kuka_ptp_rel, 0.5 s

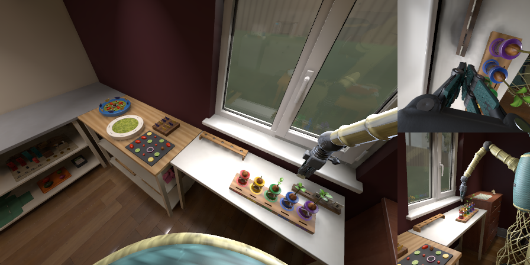R joints 131 30 3 106 -49 -28 136, 697 -410 991, 4 0 -100, -92 39 -3, 4. Torso joints 812. Base. Camera 132 18 1668, 73 17 -67, 23 -97 0

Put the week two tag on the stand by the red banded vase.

PTP_REL {A1 4.11, A2 -11.89, A3 1.25, A4 8.99, A5 0.33, A6 9.34, A7 11.35}
GRIP(0.0)
